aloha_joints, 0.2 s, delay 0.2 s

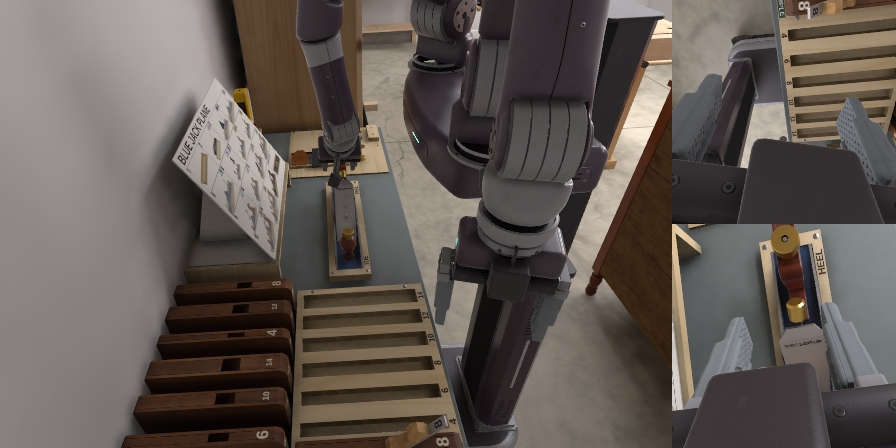R joints -35 52 22 118 108 -34 20, 287 -177 167, 3 -64 -77, -100 -1 -3, 57. L joints 75 3 29 123 1 25 -2, 131 444 322, 0 -1 -100, 96 -28 1, 94. Torso joints 936. Base. Camera 296 759 716, 1 -79 -62, -100 3 -5
[1.305, 0.051, 0.509, 2.155, 0.014, 0.438, -0.027, 1.00, -0.605, 0.912, 0.376, 2.058, 1.883, -0.601, 0.352, 0.61, 0.936, 0.000, 0.000, 0.000]

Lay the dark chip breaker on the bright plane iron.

[1.305, 0.051, 0.508, 2.154, 0.013, 0.437, -0.027, 1.00, -0.106, 0.519, 0.723, 2.135, 0.957, -0.543, 0.769, 0.61, 0.936, 0.000, 0.000, 0.000]
